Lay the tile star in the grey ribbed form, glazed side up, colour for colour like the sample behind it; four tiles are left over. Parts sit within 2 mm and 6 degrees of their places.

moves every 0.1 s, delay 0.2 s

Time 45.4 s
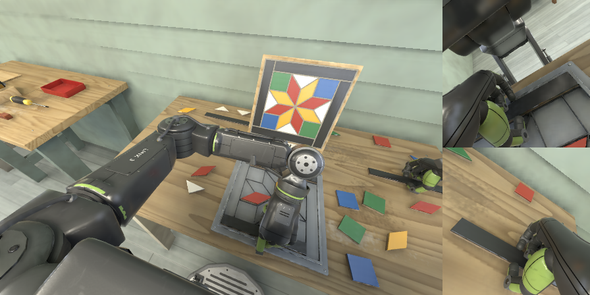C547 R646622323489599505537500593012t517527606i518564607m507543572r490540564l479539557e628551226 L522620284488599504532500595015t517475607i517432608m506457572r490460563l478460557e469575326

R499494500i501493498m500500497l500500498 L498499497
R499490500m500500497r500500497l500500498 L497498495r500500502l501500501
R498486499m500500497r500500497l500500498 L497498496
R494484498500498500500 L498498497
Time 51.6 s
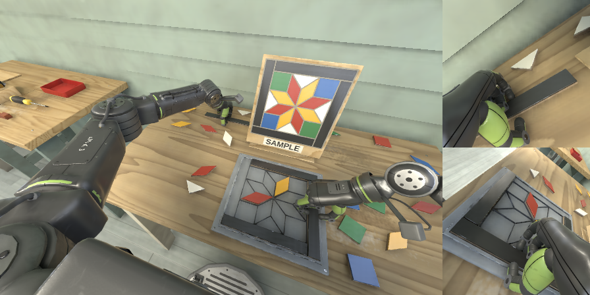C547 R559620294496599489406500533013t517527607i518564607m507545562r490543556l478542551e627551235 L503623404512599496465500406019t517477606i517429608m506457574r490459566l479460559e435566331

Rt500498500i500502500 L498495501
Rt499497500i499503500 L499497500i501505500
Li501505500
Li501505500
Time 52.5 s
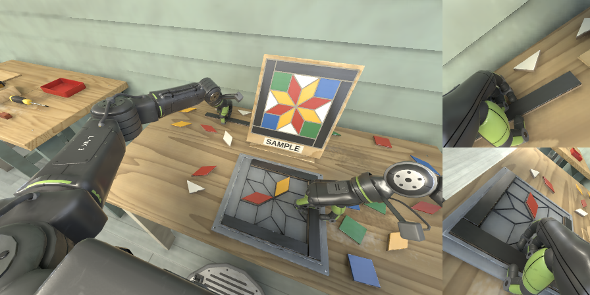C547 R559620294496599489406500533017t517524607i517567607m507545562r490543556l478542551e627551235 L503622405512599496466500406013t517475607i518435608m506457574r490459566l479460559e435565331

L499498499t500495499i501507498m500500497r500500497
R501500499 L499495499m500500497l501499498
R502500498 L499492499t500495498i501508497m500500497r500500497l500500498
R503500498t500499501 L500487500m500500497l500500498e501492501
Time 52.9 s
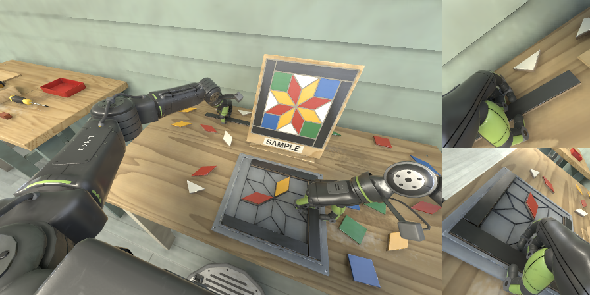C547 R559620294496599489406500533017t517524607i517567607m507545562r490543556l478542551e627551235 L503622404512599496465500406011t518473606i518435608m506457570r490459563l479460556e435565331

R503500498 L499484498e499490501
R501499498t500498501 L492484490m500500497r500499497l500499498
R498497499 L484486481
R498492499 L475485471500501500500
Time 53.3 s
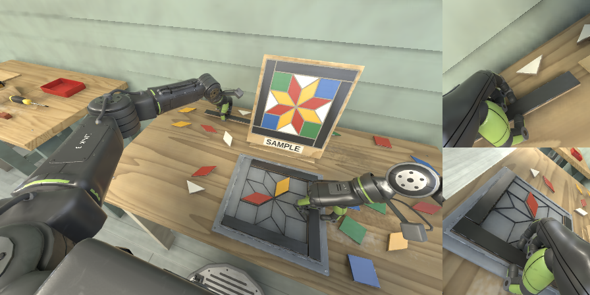C547 R560620294496599489406500533017t517524607i517567607m507545562r490543556l478542551e627551234 L503618404512599496465500406011t518473607i517436608m506457566r490460560l479460554e434562331

R500487499500501500500t499494500i499507500m500499502r500499501l500499501 L471485462500503500500m500499498r500499498l500499498
R508488496500507500500t499495499i499508500m500499506r500499502l500498504 L477490451500511500500e456494483
R518492493500513500500r500498506l500499503 L488497443499521500500e460497481
R531491490500520500500t500499499m500500506r500499504l501499505 L503499443499529500500e474501486
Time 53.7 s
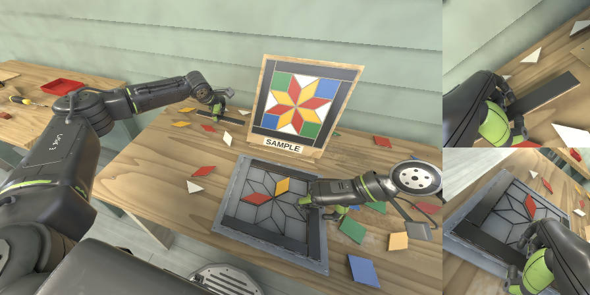C547 R560617293496599489406500534020t517522608i517568607m507545563r490543556l478541551e627550233 L494612393511599496464501407011t518473607i517435608m506457564r490459557l478459552e418559326

R540489487500526501500m500500506r500497504l501499504 L514500445499534500500m500499500r499499499e488503493
R545492485500530501500r500499505l501499504 L520499447499535500500e495502497
R548498483499532500500m499500504 L520500447499535500500e500502500
R549500484500533500500r500501503l500500502 L520498447499536500500
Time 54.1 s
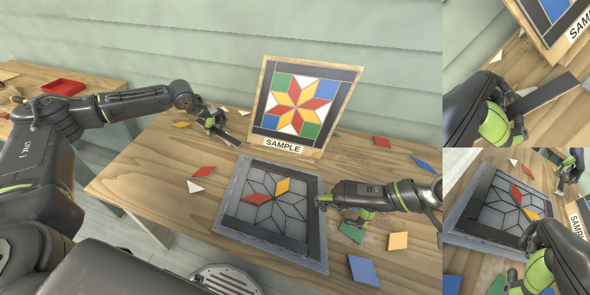C547 R572613290492599491420499559027t516518607i516575607m507544570r490541561l478539557e630551216 L494611369509599492431501428012t518473607i517435608m506456563r490458556l478458551e405559320

R547502484500532500500 L519499448499536500500
R542507486499528499500r500500501 L519500448499536500500
R536512488499524499500 L519501448499535500500
R527511491500518499500 L517504454500531499500
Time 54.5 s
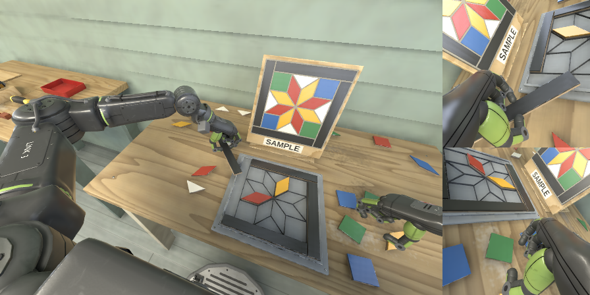C547 R593613284488599495457499591027t516518607i516575607m506544574r490540565l478539560e625558191 L502611346503599489404500472012t518473607i517435608m506455563r489457556l478458551e406560321

R519507493500513500500e493507487 L514507461500526499500e517506508
R511503496500508500500 L510507471499520500500e516505507
R506500498500504499500 L507504479499514500500e512504505
R502499499500502499500 L504502487499509500500e507503503
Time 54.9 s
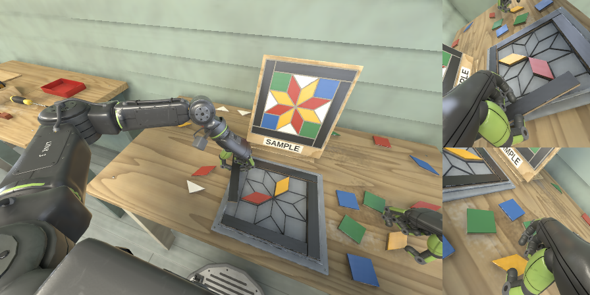C547 R606618280487599498486500599027t516518607i516575607m506544574r490540566l478539560e621561182 L509614326498599489402500518012t518473607i517435608m506455563r489457556l478458551e414563325

L501501492500505500500e505500502
R498499500
hold
Lt499494497i501507497
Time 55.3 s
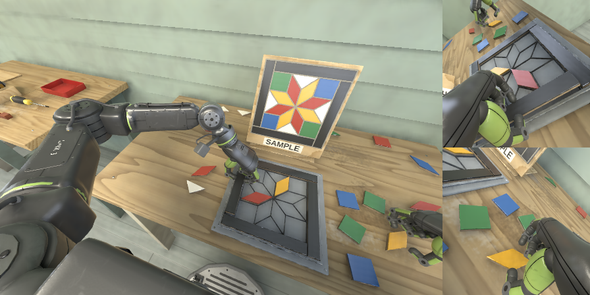C547 R608618279488599499490500599027t516518607i516575607m506544574r490540566l478539560e621561181 L511615320496599489406500534012t518473607i517435608m506455563r489457556l478458551e418564327

hold
hold
hold
hold
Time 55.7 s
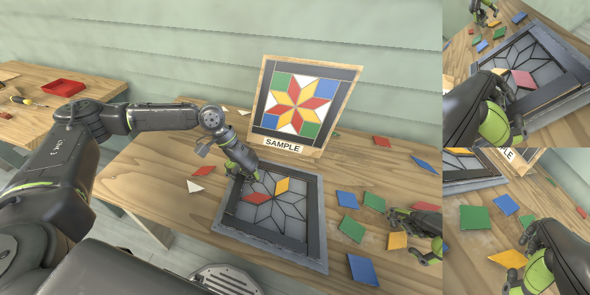C547 R608618279488599499490500599027t516518607i516575607m506544574r490540566l478539560e621561181 L511615320496599489406500534012t517472607i517435608m506455563r489457556l478458551e418564327

L498499500
hold
L499499500
hold
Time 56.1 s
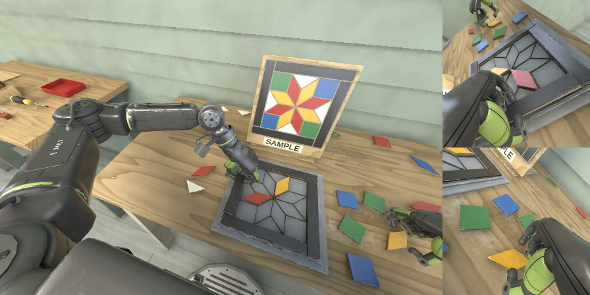C547 R608618279488599499490500599027t516518607i516575607m506544574r490540566l478539560e621561181 L511615320496599489406500534012t517472607i517435608m506455563r489457556l478458551e418564327

hold
R499503499 L499501500500499500500
R499508499 L499503500500498500500
R499511499 L499506500500498500500
R499511499 L500507500
R499508500 L501505499
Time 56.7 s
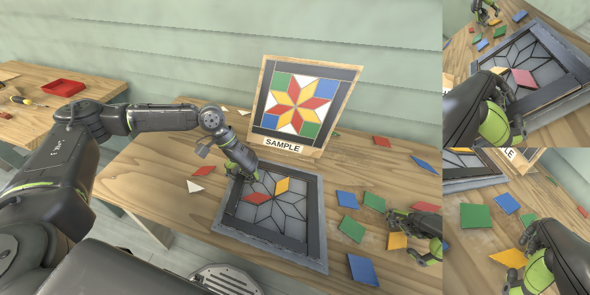C547 R608620279488599499490500599027t516518607i516575607m506544574r490540566l478539560e621561181 L511616320496599489405500532012t517472607i517435608m506455563r489457556l478458551e418565327

R499506500 L502501499
L501501499
L500503500
R499505500
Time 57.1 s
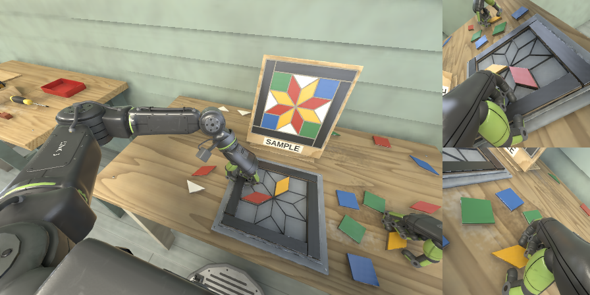C547 R608623280488599499490500599027t517518606i516575607m506544574r490540566l478539560e621561182 L512619320496599489405500531012t517472607i517435608m506455563r489457556l478458551e419566327

hold
hold
L500500501
Rt499500501 L500498501
hold
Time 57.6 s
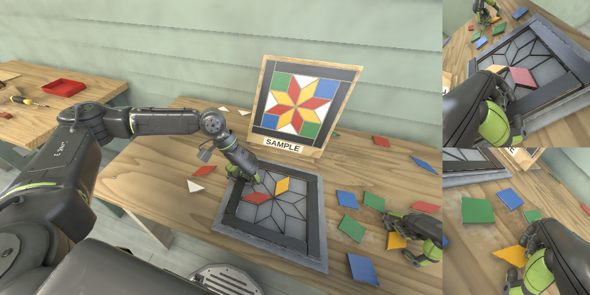C547 R608623280488599499490500599026t517518606i516575607m506544574r490540566l478539560e622561183 L512619320496599489405500531012t517472607i517435608m506455563r489457556l478458551e419566327

hold
L500501501
L500502501
L500502501
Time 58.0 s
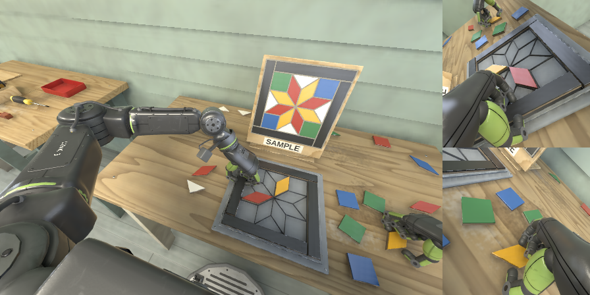C547 R608623280488599499490500599026t516519606i516575607m506544574r490540566l478539560e622561183 L512619320496599489405500531012t517472607i517435608m506455563r489457556l478458551e419566327

hold
hold
R499500500 Lt500497498i501504499
R499497500t500505500i500495500 L500501501t500499500i500501500
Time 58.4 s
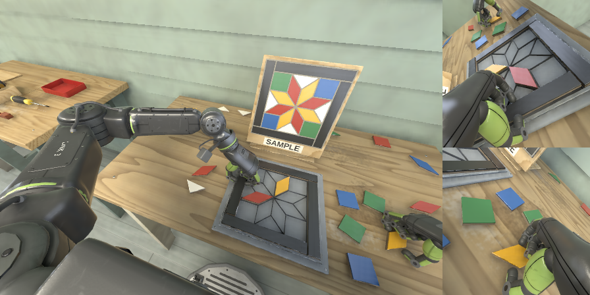C547 R608623280488599499490500599026t516519606i516575607m506544574r490540566l478539560e622561183 L513619320496599489405500531012t517473607i518435608m506455563r489457556l478458551e419566327

R499496501 Lt500502500i500498500
Ri501495500 Lt499504501i499497500
Rt501502500i501495500 Lt499503500
Rt500498500i500499500 Lt500501499i500497500m500501504r500501502l500501501
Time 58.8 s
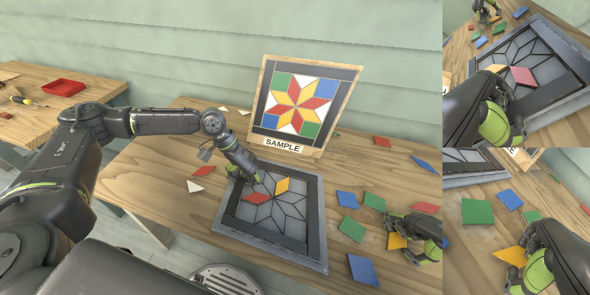C547 R608623279488599499490500599020t516522606i517571608m506544574r490540566l478539560e621561182 L512619320496599489405500531014t517474607i518435608m506455563r489457556l478458551e419566327

Rt500500499i500497498m501500498r500500498l501500498 Lm500502507r500502506l501502506
Rt500504498i501496497m501500497r500500497 Li500499500m500502508r500501504l500501504
Ri501496498l501501497 Lm500500506r501502504l500501503
Rt501506499i501494499m500500497r500500497 L498499500m500500504r500501505l501502503
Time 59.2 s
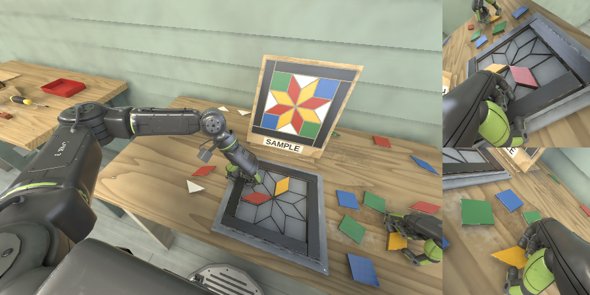C547 R607623279488599499490500599020t516521606i517569607m506544573r490540565l479539559e621561182 L512619320496599489405500531016t517475606i517431608m506457568r490459559l478460554e419566327

R499495499m500500497r500500497l501500497 L496499500m500499503l501502503
R499492499m500500497r500500497l500500498 L495498501t500499500m500500502r500499503
R499488500t500506498m500500497r500500497l500500498 L495499501r500500502l500500501
R497486500500499500500m500500497r500500497l500500498 L495499501r500500501l500499501
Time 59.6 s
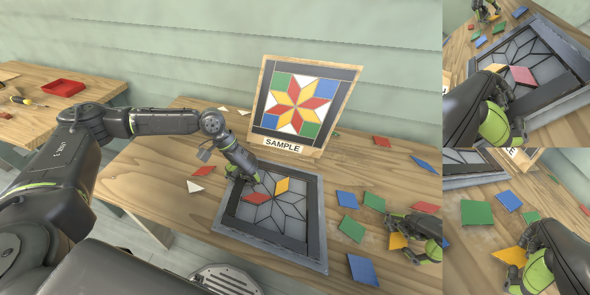C547 R608621279488599499490500599019t517523607i517569607m507544569r490540561l479540556e621561181 L512619320496599489405500531016t517475606i517431608m506456573r490460565l479462558e418566327

R491487502500493500500 L498498500r500500501
R484490505500487500500i501493498m500500497r500501498l500501498 L500496499l501499501
R476489508500480500500 L500492499
R469487510500474500500 L498488501t499506501i499494500
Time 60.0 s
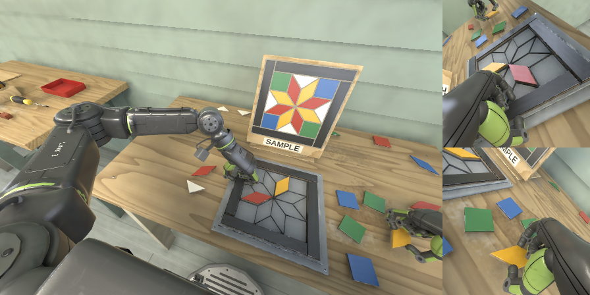C547 R605617280488599498483500599019t517523607i517569608m507544566r490540558l479540553e621561182 L511619321496599489405500531015t517475606i517431608m506457574r490460566l478461559e417566326

R464491511500469500500m500501498r499501499l500501499 L489490504500504499500t499507501
R462496512500467500500 L478494508500509499500t499506500i499494500
R460498512500467500500 L466495514499514500500t500503499
R460499512500467500500r500501499l500501499e508485552 L458494517499517500500e482496492
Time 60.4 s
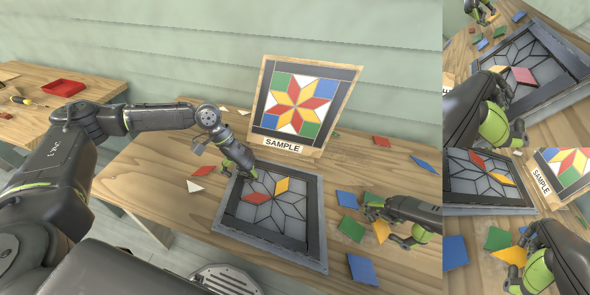C547 R592613284490599493445500583019t517523607i517569608m507545564r490541557l478541552e625557193 L508615322496599489406500535023t516480607i516426608m506457574r490460566l479461559e416565326

R460499512500467500500e504484556 L458500516500517500500
R461499511500467499500 L462508514500515500500
R460500510500466500500 L470509511500512501500
R460499511501466500500 L478506508500509501500
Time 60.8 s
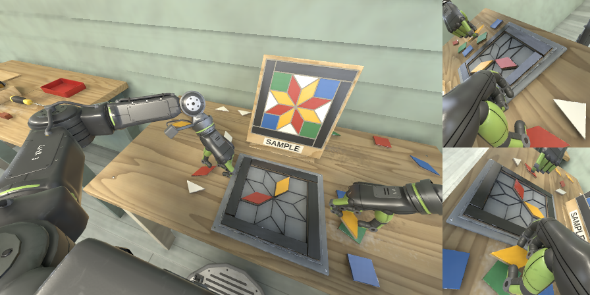C547 R575613289494599489411500546019t517523607i517569608m507545563r490542556l478542551e629551215 L491615328494599490417501556026t516482606i516424608m506457574r490460566l479461559e409564322

R461499511501467500500e484494560 L487503505500505500500
R462501510500468500500 L493501502500503500500
R466505509500471500500 L497500500
R471508508500476501500 L499499499
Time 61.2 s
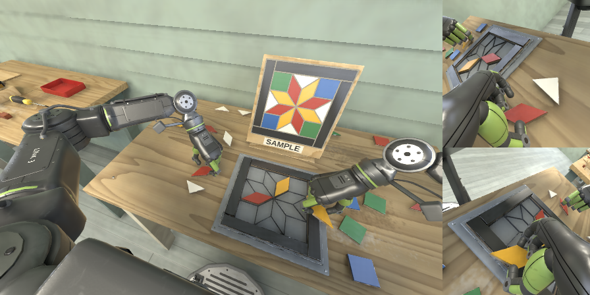C547 R558613294501599488400500496019t517523607i517569608m507545563r490542556l478542551e625548241 L483618332493599491424501565026t516482606i516424608m506457574r490460566l479461559e406566320

R479507505501482500500
R485504503501487500500
R491501502501492500500
R495500501500496500500
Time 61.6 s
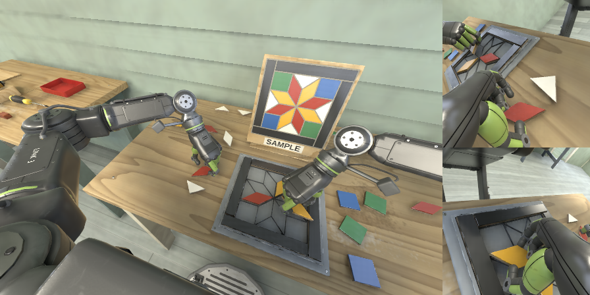C547 R547616297505599489407500463019t517523607i517569608m507545563r490542556l478542551e616550260 L482618332492599491425500566026t516482606i516424608m506457574r490460566l479461559e406566320

R498499500500498500500
R500499499e498496502
Re499497501
hold
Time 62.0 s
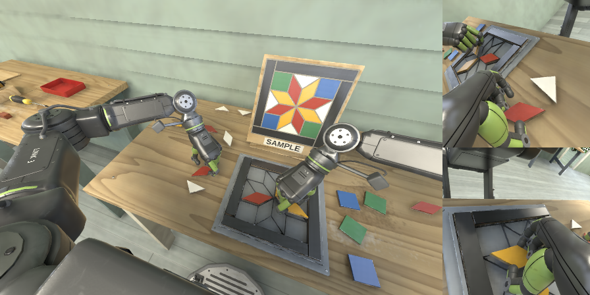C547 R545616298505599489410500457019t517523607i517569608m507545563r490542556l478542551e613550265 L482618332492599491425500566026t516482606i516424608m506457574r490460566l479461559e406566320

hold
hold
hold
L501499499
R501499499
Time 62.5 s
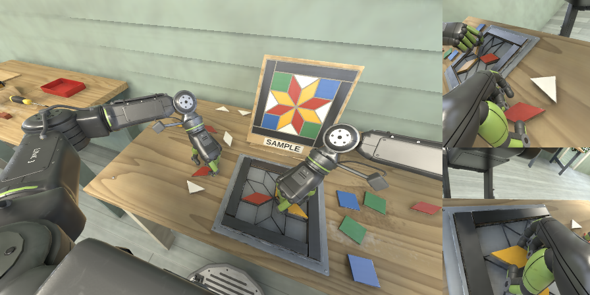C547 R545617298505599489410500457019t517523607i517569608m507545563r490542556l478542551e613550265 L482618332492599491425500566026t516482606i516424608m506457574r490460566l479461559e406566320

L501499498
hold
hold
hold
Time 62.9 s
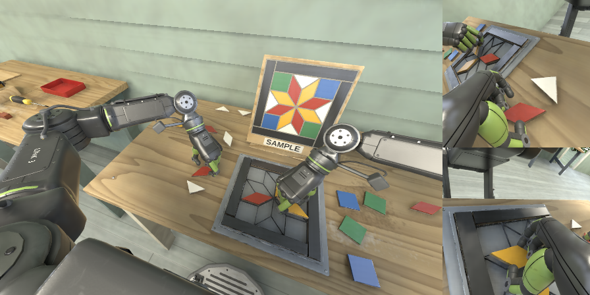C547 R545617298505599489410500457019t517523607i517569608m507545563r490542556l478542551e613550264 L483618332492599491425500566026t516482606i516424608m506457574r490460566l479461559e406566320

R500501498500499500500 L499503500500499500500
R499504498 L498507500
R499507498 L499510499
R500509499 L500511499
R500508499 L500509499
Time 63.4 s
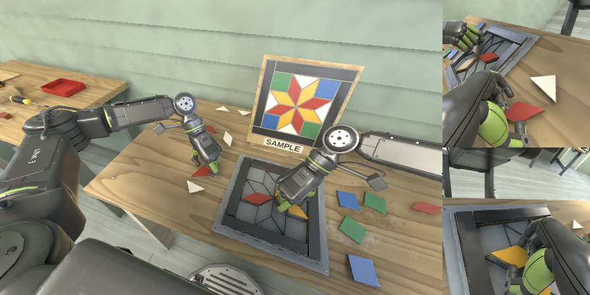C547 R545618298505599489410500456019t517523607i517569608m507545563r490542556l478542551e613551265 L482620332492599491424500566026t516482606i516424608m506457574r490460566l479461559e406566320

R500505499 L500506499
hold
L500502500t501500500
hold
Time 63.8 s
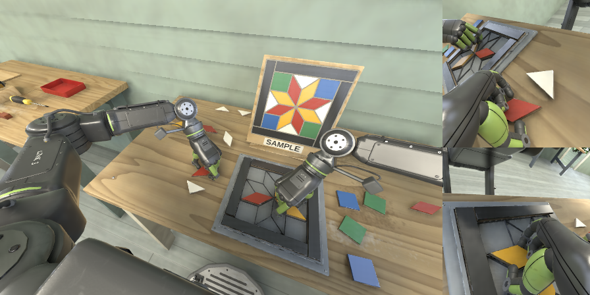C547 R545620298505599489410500457019t517523606i517569608m507545563r490542556l478542551e613552265 L482623332492599491424500565026t516482606i516425607m506457574r490460566l479461559e406568320

hold
R500502498t499504499i500494498r500501500 L499498500
R500500498t500501500i500498500 L499495500t500496500i501505500
Rt500499500i500501500r500499500 L499495500
Rt500497500i500503500r500499500 Li501505500
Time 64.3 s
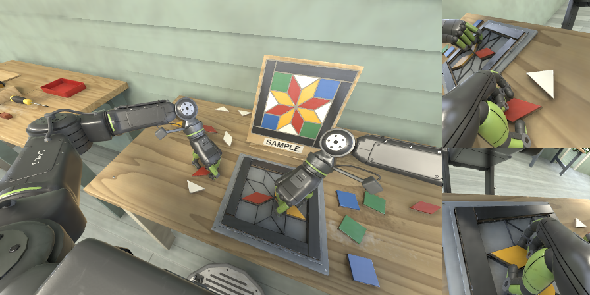C547 R545620298505599489410500456019t517523606i517569607m507545563r490542556l478542551e613552265 L482623332492599491425500566026t517482606i516424608m506457574r490460566l479461559e406568320

Lt500498500i500505500
hold
Lt500503500i500501499
Lt499500500i500502499m500500499r500500499
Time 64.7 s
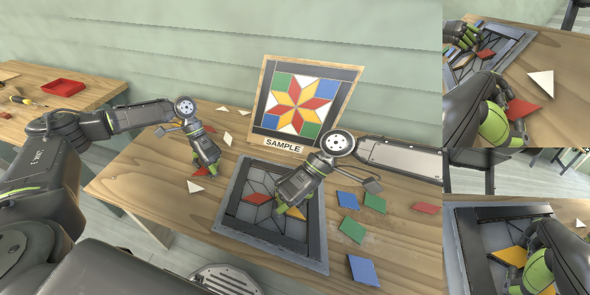C547 R545620298505599489410500456022t517521606i517572608m507545563r490542556l478542551e613552265 L482622332492599491424500566019t517478606i517430608m506457574r490460566l479461559e406568320

Rt500499501 Lt500497499i501504498m500500497r500500497l500500498
R501498499 Lt500495499i501505498
R501493499t500498501 L500496499m500500497r500500497l501500497
R501488498t499493502i499506501m500499502r500500501l500499501 L500492499t500494498i501507498m500500497r500500497
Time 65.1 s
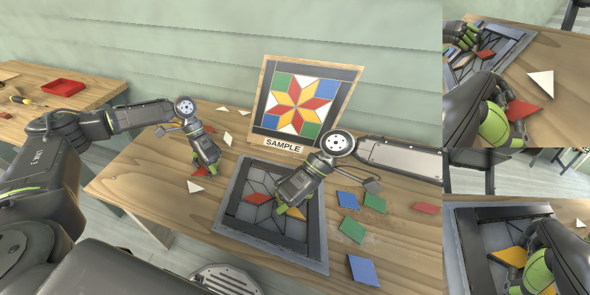C547 R545620297505599489410500456023t517521606i517572608m507545563r490542556l478542551e613552265 L482622332492599491424500566019t517478606i517432607m506456572r490460564l479461558e406568320

R508487491500505500500t498492505i498510506m500499505r500499504l501497503e508491488 L500487499m500500497r500500497l501499498
R517487482500510500500t498492506i498509506m500498507l500499503e519489471 L502485498500499500500m500500497r500500497l500500498
R527484472500515500500m500499507r500499507l501498505 L510488492500495500500e500494501
R533483464500520500500m500500506 L518491485500489500500t500495498i501508497m500500497r500500497l500500498
